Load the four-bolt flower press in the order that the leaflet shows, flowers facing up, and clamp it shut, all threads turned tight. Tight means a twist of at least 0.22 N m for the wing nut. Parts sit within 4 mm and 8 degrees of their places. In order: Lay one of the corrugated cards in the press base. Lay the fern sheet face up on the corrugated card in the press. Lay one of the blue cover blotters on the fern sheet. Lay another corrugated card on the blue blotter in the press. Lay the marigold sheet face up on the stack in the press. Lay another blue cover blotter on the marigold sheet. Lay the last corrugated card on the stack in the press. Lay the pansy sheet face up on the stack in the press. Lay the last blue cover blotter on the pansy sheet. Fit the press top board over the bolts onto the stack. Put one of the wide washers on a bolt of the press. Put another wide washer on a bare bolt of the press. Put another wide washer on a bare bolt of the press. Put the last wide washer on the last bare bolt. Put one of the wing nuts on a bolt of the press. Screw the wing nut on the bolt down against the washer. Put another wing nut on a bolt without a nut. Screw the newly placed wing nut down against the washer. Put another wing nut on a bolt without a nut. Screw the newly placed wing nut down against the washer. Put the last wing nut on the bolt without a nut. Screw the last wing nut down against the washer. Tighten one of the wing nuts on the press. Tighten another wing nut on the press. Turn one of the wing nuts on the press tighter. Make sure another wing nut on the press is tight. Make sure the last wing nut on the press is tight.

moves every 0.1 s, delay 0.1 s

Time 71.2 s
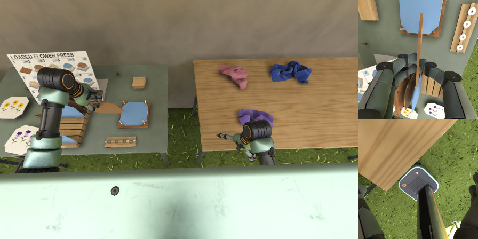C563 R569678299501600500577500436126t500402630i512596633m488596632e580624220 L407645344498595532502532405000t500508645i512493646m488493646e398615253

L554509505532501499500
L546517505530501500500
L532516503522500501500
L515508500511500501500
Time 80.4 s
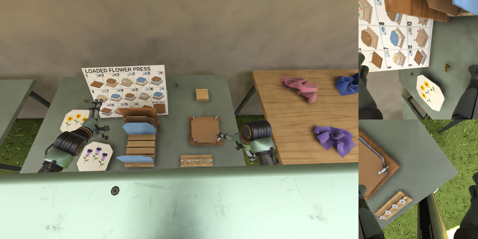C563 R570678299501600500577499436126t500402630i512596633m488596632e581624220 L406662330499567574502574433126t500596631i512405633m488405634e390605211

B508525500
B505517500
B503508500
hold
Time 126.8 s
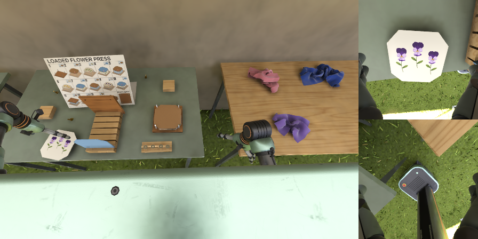C563 R569678299501600500577500436126t500402630i512596633m488596632e580624220 L336676315500600500598500483126t500596631i512406634m488405633e378597249

L499512491
L497526483499500500500
L497531481
L497528487
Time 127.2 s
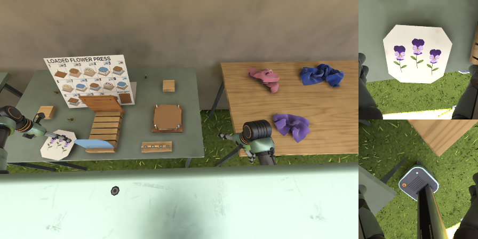C563 R569678299501600500577500436126t500402630i512596633m488596632e580624220 L335682311500600500598500483126t500596631i512406634m488405633e379599249

L498525492
L500521497
L501511499
hold
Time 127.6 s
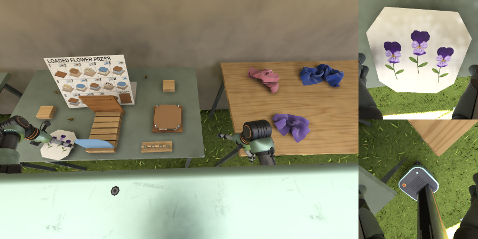C563 R569678299501600500577500436126t500402630i512596633m488596632e580624220 L334694307500600500598499483126t500596631i512406634m488405633e383602254

L501499499
hold
Lt500495504i500505503m500505503
Lt500487510i500513509m500512509
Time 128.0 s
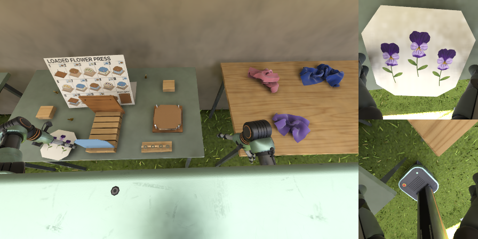C563 R569678299501600500577500436126t500402630i512596633m488596632e580624220 L334695307500600499598500483126t500596631i512406634m488405633e383602255

Lt500487510m500512509
Lt500487509i500511508m500512508
Lt500498501i500501500m500502500
Lt500495502i500504501m500504501
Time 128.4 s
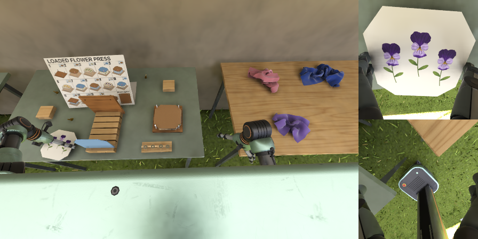C563 R569678299501600500577500436126t500402630i512596633m488596632e580624220 L334695308500600500598500483126t500588638i512413639m488413639e383602255

Lt500491504i500507503m500507503
Lt500490505i500508504m500508504
Lt500488506i500509505m500510505
hold
hold
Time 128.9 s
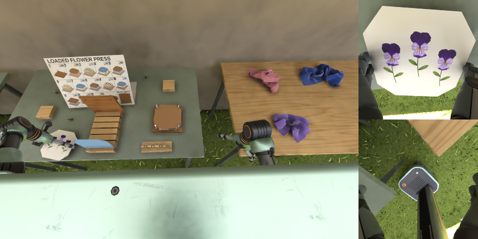C563 R569678299501600500577500436126t500402630i512596633m488596632e580624220 L334695308500600499598500483126t500588638i512414639m488413639e383602255

L500498499i500509504
hold
L501497499
L501495499
L501493499
L501490499
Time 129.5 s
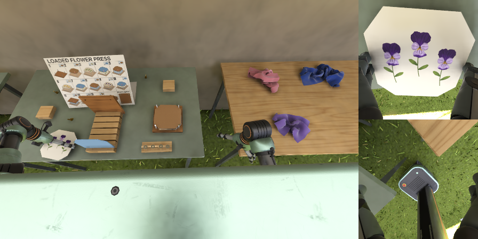C563 R569678299501600500577500436126t500402630i512596633m488596632e580624220 L334694307500600500598500483126t500588638i512414639m488414639e383602254

L504481501501500500500
L508469505502500500500
L519459512503500500500
L530455519504500499500
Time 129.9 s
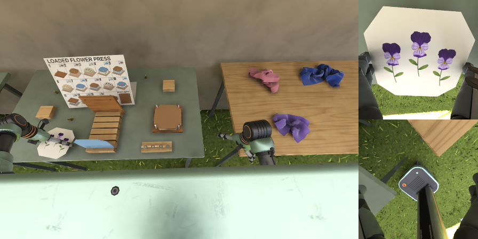C563 R569678299501600500577500436126t500402630i512596633m488596632e580624220 L336686309500600501598500483126t500588638i512414639m488414639e379600247

L536455522505500498500
L539457525506500498500
L542463528506500499500
L544468530506500499500
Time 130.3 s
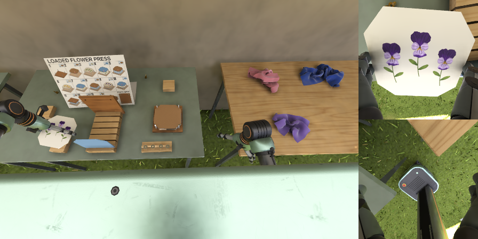C563 R569678299501600500577500436126t500402630i512596633m488596632e580624221 L350667319501600508598500483126t500588638i512414639m488414639e373592240

L546474531506500498500
L548477532505499498500
L549479532505499499500
L550480533506500499500
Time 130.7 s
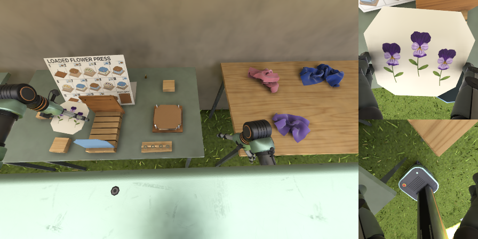C563 R569678299501600500577500436126t500402630i512596633m488596632e580624220 L370656332503599516599500483126t500588638i512414639m488414639e377597244

L550480533506500499500
L545482530505500499500
L529488518503500499500
L510495505
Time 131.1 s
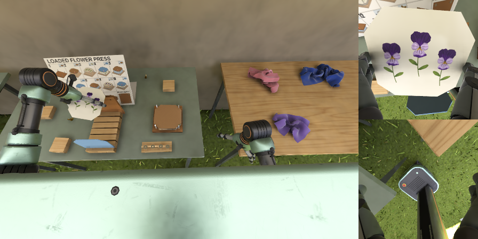C563 R569678299501600500577500436126t500402630i512596633m488596632e580624220 L390648347504597524599500484126t500588638i512414639m488414639e390609255

L500499499
hold
hold
B499493503
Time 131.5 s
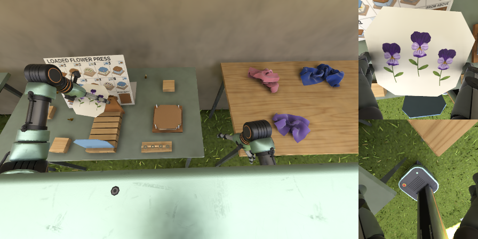C563 R569678299501600500577500436126t500402630i512596633m488596632e580624220 L393647349504597525599500484126t500588638i512414639m488414639e392610257

B498481508
B498467514
B497455518
B496447522
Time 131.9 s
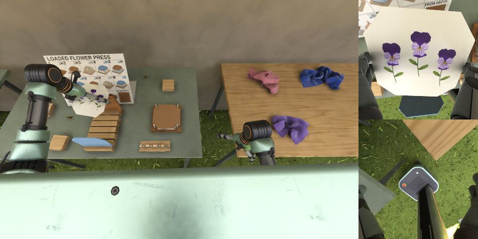C563 R571678299501600500577499436126t500402630i512596633m488596632e584624220 L394648349505597525599499484126t500588638i512414639m488414639e395610257

B495440525
B496438526
B496439525
B496442524
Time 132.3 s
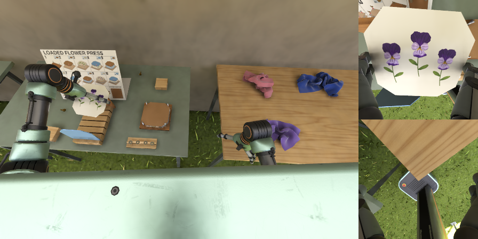C563 R569679299501600500577500436126t500402630i512596633m488596632e580624220 L393647349504597525599500484126t500588638i512414639m488414639e392610258

B496449522
B497458518
B498470513
B498482508
